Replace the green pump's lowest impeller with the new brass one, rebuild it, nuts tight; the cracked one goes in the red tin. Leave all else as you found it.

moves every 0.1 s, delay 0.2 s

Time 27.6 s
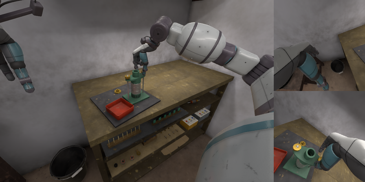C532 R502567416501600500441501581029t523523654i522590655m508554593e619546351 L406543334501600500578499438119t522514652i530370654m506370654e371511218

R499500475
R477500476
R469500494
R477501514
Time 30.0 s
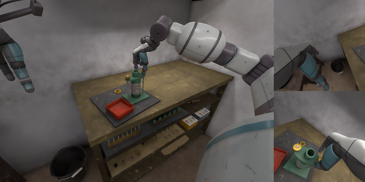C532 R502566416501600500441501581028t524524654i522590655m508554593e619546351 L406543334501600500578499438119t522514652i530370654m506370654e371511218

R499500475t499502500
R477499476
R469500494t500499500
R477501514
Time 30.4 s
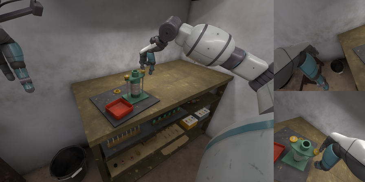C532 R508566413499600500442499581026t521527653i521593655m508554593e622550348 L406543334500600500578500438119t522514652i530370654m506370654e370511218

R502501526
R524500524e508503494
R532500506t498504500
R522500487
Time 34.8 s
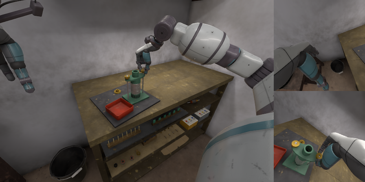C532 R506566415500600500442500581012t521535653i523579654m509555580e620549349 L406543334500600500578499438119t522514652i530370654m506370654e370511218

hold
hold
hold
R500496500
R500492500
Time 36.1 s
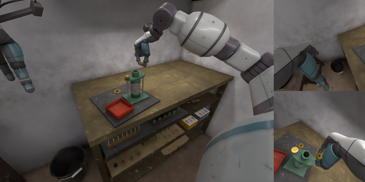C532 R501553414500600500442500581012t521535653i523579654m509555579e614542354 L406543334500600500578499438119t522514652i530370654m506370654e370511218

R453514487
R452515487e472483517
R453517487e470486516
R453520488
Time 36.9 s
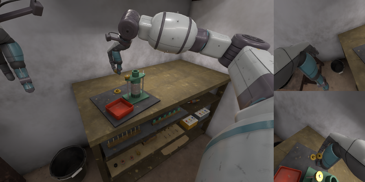C532 R466564405501600500442500581012t521535653i523579654m509555579e594529366 L406543334500600500578499438119t522514652i530370654m506370654e370511218

R480547495e484507507
R487549496e489510505
R494551498e495511503
R498549499e498510502
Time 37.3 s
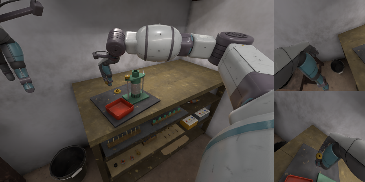C532 R453581402501600500442500581012t521535653i523579654m509555579e584529370 L406543334500600500578499438119t522514652i530370654m506370654e370511218

R500539500e499510502
R500526500
R501513500
hold
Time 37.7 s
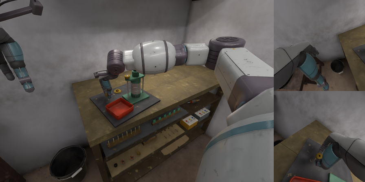C532 R451602401500600500441500581012t521535653i523579654m509555579e582533371 L406543334500600500578499438119t522514652i530370654m506370654e370511218

hold
R500500500
hold
R500502500
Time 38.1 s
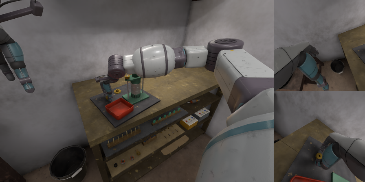C532 R451604401500600500441500581012t521535653i523579654m509555579e582534371 L406543334500600500578499438119t522514652i530370654m506370654e370511218

R500504500
R500506500
R500500500
hold
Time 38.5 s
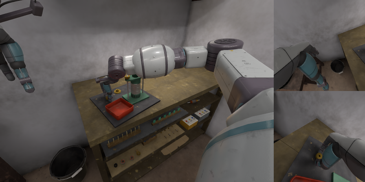C532 R451605401500600501442499581012t521535653i523578654m509555579e582534371 L406543334500600500578499438119t522514652i530370654m506370654e370511218

hold
R500500500
hold
hold
hold
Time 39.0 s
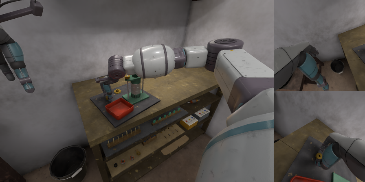C532 R451605401500600500441500581012t521535653i523579654m509555579e582534371 L406543334500600500578499438119t522514652i530370654m506370654e370511218

R500502500
R500504500
R500500500
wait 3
Rt503515496m500501499
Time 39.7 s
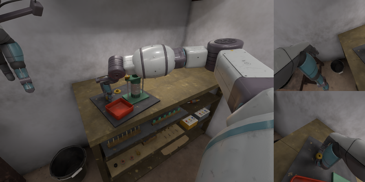C532 R451605401500600500441500581012t521535653i523578654m509555579e582534371 L406543334500600500578499438119t522514652i530370654m506370654e370511218

hold
Rt503513497i502489497
R500500500500501500500t500505499i500495499
Rt499500500i500501500m500499501
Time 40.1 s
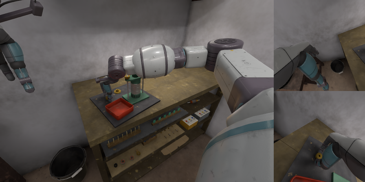C532 R451605401500600500441500581012t522535653i523579654m509556578e582534371 L406543334500600500578499438119t522514652i530370654m506370654e370511218

Rt499499500
Ri500501500
Rt500499500
Rt500498500i500502500
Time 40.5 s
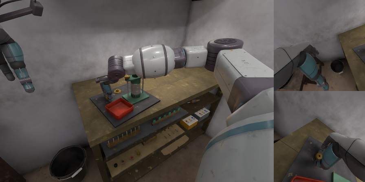C532 R451605401500600500442500582015t522533653i523580655m509555579e582534371 L406543334500600500578499438119t522514652i530370654m506370654e370511218

Rt500494500i499507500m500500503
R500500500t500491500i499512500m500500507
R500493500t500494500i499510500m500500507
R500483500t500498500i499506500m500500508
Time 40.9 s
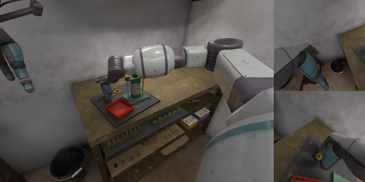C532 R451604401500600500442500582023t521528653i523586655m509555582e582534371 L406543334500600500578499438119t522514652i530370654m506370654e370511218

R500469500i500501500m500500507
R500458500i500499500
R500450500
R501448500m500500502e500491499
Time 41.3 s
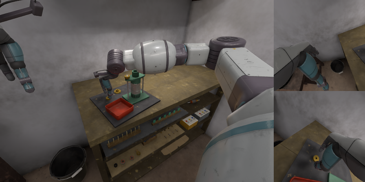C532 R451593401500600500442500582028t521525653i522592655m509555591e583531370 L406543334500600500578499438119t522514652i530370654m506370654e370511218

R506450500
R513455500
R524461498
R534465497
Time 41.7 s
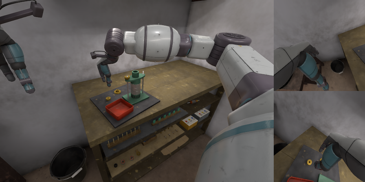C532 R453575401500600500442500582027t521525653i522591655m509555593e584529370 L406544334501600500578499438119t522514652i530370654m506370654e370512218

R542473497
R546480496
R543487497
R537491497
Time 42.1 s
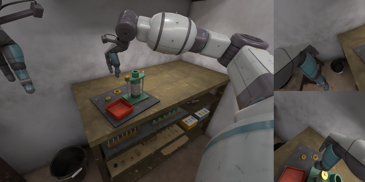C532 R470561400499600501442499582027t521525653i522591655m509555593e598531364 L406544334501600500578499438119t522514652i530370654m506370654e370512218

R526499498499499499500
R515507499
R506509500
R502505500
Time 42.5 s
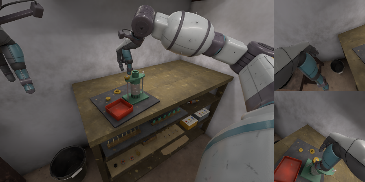C532 R482560399500600500442500581027t521525653i522591655m509555593e607537359 L406544334500600500578499438119t522514652i530370654m506370654e370512218

hold
hold
R500506500
R500512500
R500516500
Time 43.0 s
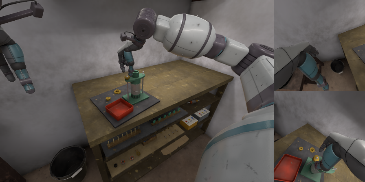C532 R483561398500600500442500581027t521525653i522591655m509555593e608538359 L406544334500600500578499438119t522514652i530370654m506370654e370512218

R500514500
R500509500
hold
hold
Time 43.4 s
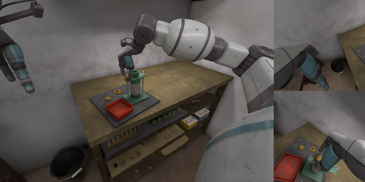C532 R483567398500600500442500581027t521525653i522591655m509555593e609539358 L406544334500600500578499438119t522514652i530370654m506370654e370512218

hold
R513499500
R521499498
R505499489
R481500482
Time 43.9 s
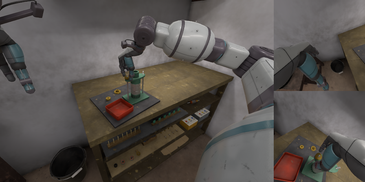C532 R486567398500600500442500581027t521525653i522591655m509555593e613542355 L406544334501600500578499438119t522514652i530370654m506370654e370512218

R470500495i500498500
R476501513i501494500e480489513
R500500525i500498500
R524500524
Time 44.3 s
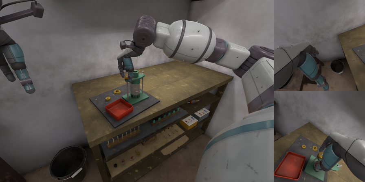C532 R481567395500600500442500581028t521525653i522592655m509555593e608538358 L406544334500600500578499438119t522514652i530370654m506370654e370512218

R531499506
R523500486
R498500474
R476500476
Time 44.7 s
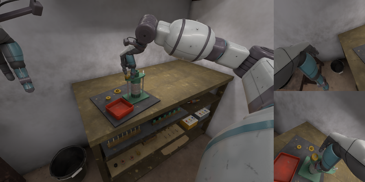C532 R486566402500600499442501581028t522524653i522590655m509555593e611540357 L406543334500600500578499438119t522514652i530370654m506370654e370511218

R469501495i500499500
R477501514i501495500
R502500525
R524500523
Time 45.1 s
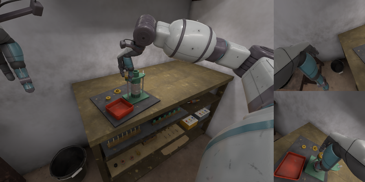C532 R481566395500600500442500581028t521525653i522592655m509555593e608538359 L406543334500600500578499438119t522514652i530370654m506370654e371511218

R531499506
R522499487
R498500475
R476500476
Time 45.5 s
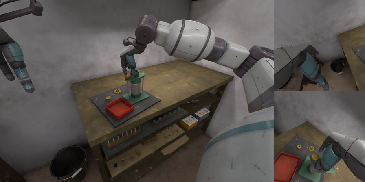C532 R486566402500600499442501581028t522525653i522590655m509555593e611540357 L406543334500600500578499438119t522514652i530370654m506370654e370511218

R469501494
R477501513
R502500526
R524500524
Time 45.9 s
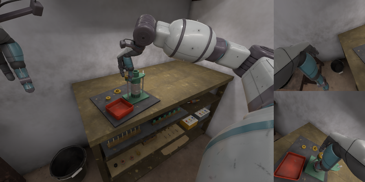C532 R481566395500600500442500581028t521525653i522591655m509555593e608538359 L406543334500600500578499438119t522514652i530370654m506370654e371511218

R531500506
R522500486
R498499474
R476499476
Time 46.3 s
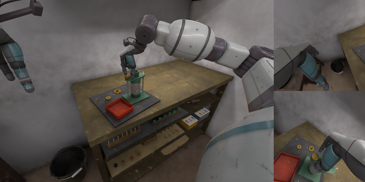C532 R486566402500600499442501581028t522525653i522590655m509555593e611540357 L406543334500600500578499438119t522514652i530370654m506370654e370511218

R469500495
R478501514
R502501525
R524500524
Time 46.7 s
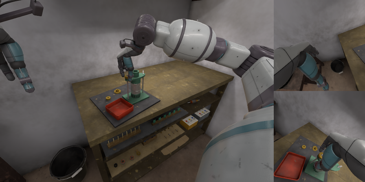C532 R480566396500600500441500581027t522525653i522591655m509555593e607536360 L406543334500600500578499438119t522514652i530370654m506370654e371511218

R531499506
R522500486
R498500474
R476500476
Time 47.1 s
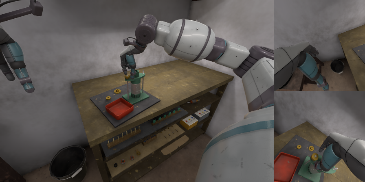C532 R486566402500600499442501581028t522525653i522590655m509555593e611540357 L406543334500600500578499438119t522514652i530370654m506370654e370511218

R469500495
R477500514e480486512 Le499500500
R502500525
R524501523
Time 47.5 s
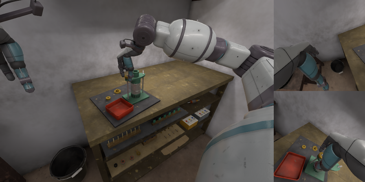C532 R480566396500600500442500581027t522525653i522591655m509555593e607536360 L406543334500600500578499438119t522514652i530370654m506370654e371511218

R531499506
R523500487
R498499475
R476499476
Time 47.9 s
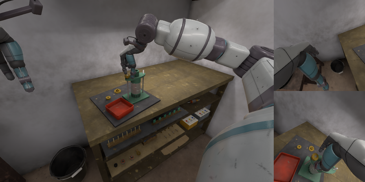C532 R486566402500600499442501581028t522525653i522590655m509555593e611540357 L406543334500600500578499438119t522514652i530370654m506370654e370511218

R469500494
R478501513
R502500526
R524500524
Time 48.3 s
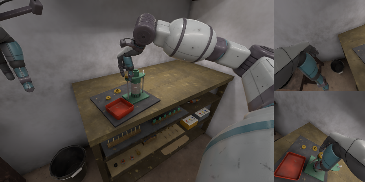C532 R480565396500600500442500581027t522525653i522591655m509555593e607536360 L406543334501600500578499438119t522514652i530370654m506370654e371511218

R531500506
R522500486e519514488
R498499475
R476499476
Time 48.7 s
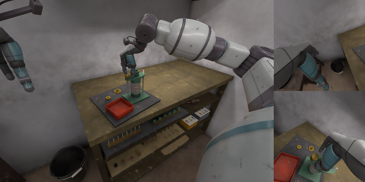C532 R486566402500600499442501581028t522525653i522590655m509555593e611540357 L406543334500600500578499438119t522514652i530370654m506370654e370511218

R470501494
R477501514e480488512 Le499500500
R502500526
R524501524
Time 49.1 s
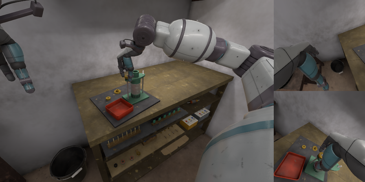C532 R481566395500600500442500581028t521525653i522591655m509555593e608538359 L406544334500600500578499438119t522514652i530370654m506370654e370511218

R531498506
R523500486
R498500474
R476500476
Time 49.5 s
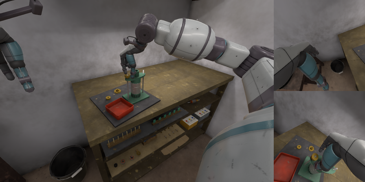C532 R487565401500600499442500581027t522525653i522590655m509555593e612542355 L406543334500600500578499438119t522514652i530370654m506370654e370510218

R469500495
R477500514
R502500525
R524500523
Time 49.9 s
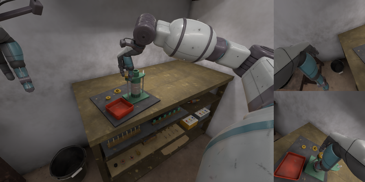C532 R480565396500600500442500581027t522525653i522591655m509555593e607536360 L406543334501600500578499438119t522514652i530370654m506370654e371510218

R531500506
R522500487
R498500475
R476499476
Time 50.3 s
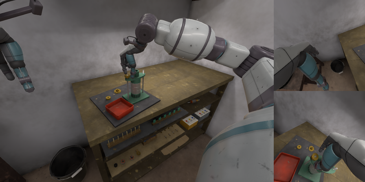C532 R487565401500600499442500581027t522525653i522590655m509555593e612542355 L406543334500600500578499438119t522514652i530370654m506370654e370510218

R469500494
R478500513
R502500526
R524500524
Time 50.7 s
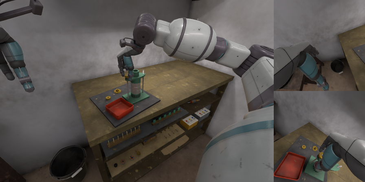C532 R481565395500600500442500581028t521525653i522591655m509555593e608537359 L406543334500600500578499438119t522514652i530370654m506370654e371510218

R531500506
R522500486e519515488
R498500474
R478499476
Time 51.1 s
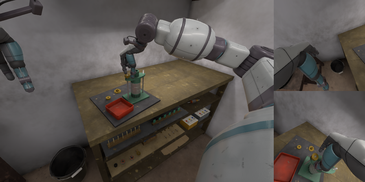C532 R486565402500600499442501581028t522525653i522590655m509555593e611540357 L406543334500600500578499438119t522514652i530370654m506370654e370510218

R480501494
R493502512
R503501515
hold
